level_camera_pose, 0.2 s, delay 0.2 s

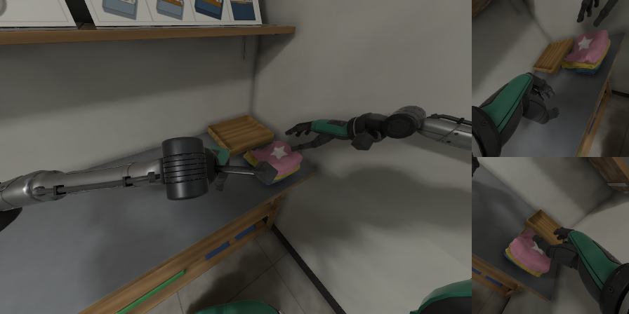R 229 314 382, -16 97 19, -59 -25 77, 45, tips 68 65 105, 25 124 114, 4 125 123, -15 104 122, -33 89 108. L -28 320 260, 4 99 13, -8 13 -99, 27, tips 15 -26 124, 21 -68 126, 4 -68 125, -12 -68 121, -28 -70 109. Base. Head -9 34. Camera 1281, 1 68 74, 100 -2 0
R557579346484597519441475577045t500500500i500500500m500500500r500500500l500500500 L493580315504599513492513401027t500500500i500500500m500500500r500500500l500500500 B500500500 E500500

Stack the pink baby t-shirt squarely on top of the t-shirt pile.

R557579346484597519441475577030t488538470i502519483m500529479r497540476l493533479 Lt500501500l501500500 E499500
